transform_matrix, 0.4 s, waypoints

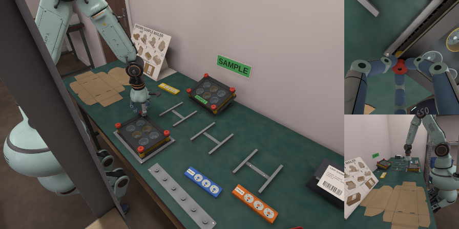R 299 -163 68, 0 1 -100, -98 -22 0, 19, tips 0 -17 146, 9 9 144, -21 8 146. Base. Camera -68 -844 694, 48 59 -65, 75 -66 -4
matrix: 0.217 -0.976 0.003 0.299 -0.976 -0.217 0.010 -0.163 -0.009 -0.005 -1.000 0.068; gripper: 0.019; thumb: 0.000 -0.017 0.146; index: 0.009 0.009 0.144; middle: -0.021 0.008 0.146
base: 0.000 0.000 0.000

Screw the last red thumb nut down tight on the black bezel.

matrix: 0.270 -0.963 0.008 0.299 -0.963 -0.270 0.000 -0.159 0.003 -0.008 -1.000 0.068; gripper: 0.023; thumb: 0.000 -0.020 0.146; index: 0.012 0.011 0.145; middle: -0.023 0.009 0.146
